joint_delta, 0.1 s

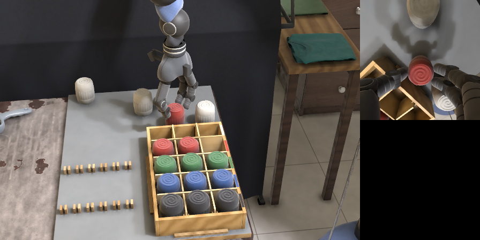R joints 36 92 -83 115 -45 -17 -71, 352 -650 94, 0 -1 -100, -100 5 0, 49, tips 0 -36 177, 15 36 178, -15 34 178. Torso joints 905. Camera 1306 69 972, -64 -47 -61, -59 81 -1

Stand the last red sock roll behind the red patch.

R500500500500500500500497t500503499i500497499m500499500
